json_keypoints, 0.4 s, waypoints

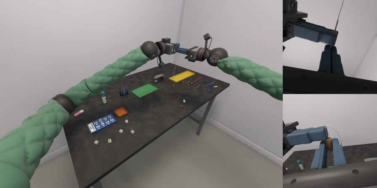R 884 -173 1214, 65 76 0, 76 -65 1, 13. L 880 -160 1242, 64 -77 0, 77 64 0, 1. Camera 153 2 1387, 83 5 -56, 6 -100 0
{"right": {"points": [806.6, -264.3, 1213.9, 871.5, -162.0, 1214.2, 897.0, -183.6, 1214.5]}, "left": {"points": [802.7, -68.0, 1241.2, 887.7, -153.4, 1241.5, 871.9, -166.6, 1241.5]}}

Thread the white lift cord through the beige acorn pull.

{"right": {"points": [806.5, -264.7, 1215.1, 876.6, -166.8, 1214.7, 891.8, -179.8, 1214.9]}, "left": {"points": [802.7, -68.6, 1241.7, 893.4, -149.1, 1242.0, 866.2, -171.9, 1242.0]}}
